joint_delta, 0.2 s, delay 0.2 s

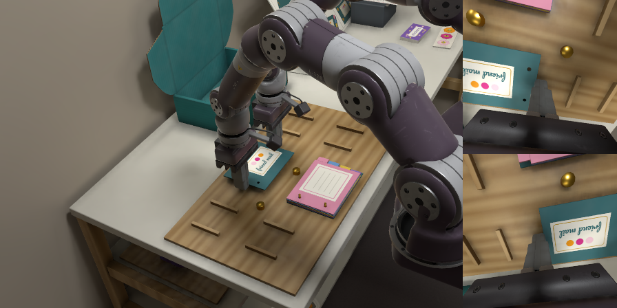R joints -13 47 19 80 -1 34 13, 508 -89 32, 0 -1 -100, -1 100 -1, 0. L joints -15 45 23 76 -1 36 17, 505 68 31, 0 1 -100, -1 100 1, 0. Torso joints 694. Base. Camera -53 789 862, 48 -61 -63, -83 -54 -11

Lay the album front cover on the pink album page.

R488420526583512469501501 L486418527581512470503501 B500500500
